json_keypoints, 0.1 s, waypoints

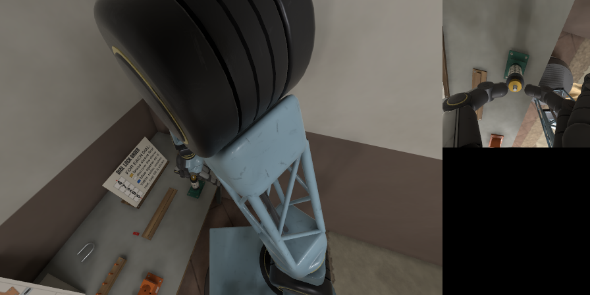R 424 313 125, -1 0 -100, -16 -99 0, 29, tips 0 -27 158, 30 125 157, 0 25 161, -30 125 157. Base. Camera 17 201 819, 64 -3 -76, -4 -100 0
{"arm": {"points": [424.7, 313.2, 245.0, 427.9, 337.6, 125.0, 419.8, 289.1, 125.0], "thumb": [0.0, -27.3, 158.1], "index": [30.3, 124.9, 156.7], "middle": [0.0, 25.2, 160.7], "ring": [-30.3, 124.9, 156.8]}, "base": [0.0, 0.0, 0.000]}

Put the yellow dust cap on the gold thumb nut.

{"arm": {"points": [435.2, 312.8, 265.0, 435.0, 338.4, 145.0, 432.7, 287.4, 145.0], "thumb": [0.0, -28.8, 158.1], "index": [30.3, 125.9, 156.1], "middle": [0.0, 25.9, 160.5], "ring": [-30.3, 124.5, 157.3]}}
